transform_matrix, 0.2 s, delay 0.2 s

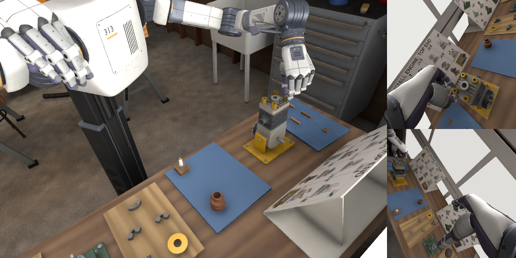R 293 -344 494, 0 0 -100, 100 0 0, 96, tips 15 -12 123, 21 106 124, 4 106 125, -13 107 122, -28 104 102. L 618 87 222, -1 1 -100, -45 89 1, 9, tips 15 -30 124, 15 -63 125, 6 -43 73, -10 -41 65, -22 -40 58. Base. Camera 659 -577 668, -37 65 -67, 91 41 -10
right matrix: 0.001 1.000 0.001 0.293 1.000 -0.001 0.000 -0.344 0.000 0.001 -1.000 0.494; gripper: 0.096; thumb: 0.015 -0.012 0.123; index: 0.021 0.106 0.124; middle: 0.004 0.106 0.125; ring: -0.013 0.107 0.122; little: -0.028 0.104 0.102
left matrix: -0.891 -0.454 -0.007 0.618 -0.454 0.891 0.008 0.087 0.003 0.011 -1.000 0.222; gripper: 0.009; thumb: 0.015 -0.030 0.124; index: 0.015 -0.063 0.125; middle: 0.006 -0.043 0.073; ring: -0.010 -0.041 0.065; little: -0.022 -0.040 0.058
base: 0.000 0.000 0.000

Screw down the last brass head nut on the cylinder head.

right matrix: 0.001 1.000 0.002 0.292 1.000 -0.001 -0.001 -0.344 -0.001 0.002 -1.000 0.495
left matrix: -0.479 -0.878 0.001 0.618 -0.878 0.479 0.003 0.086 -0.003 0.000 -1.000 0.220; middle: 0.006 -0.044 0.074; ring: -0.010 -0.041 0.066; little: -0.021 -0.039 0.059
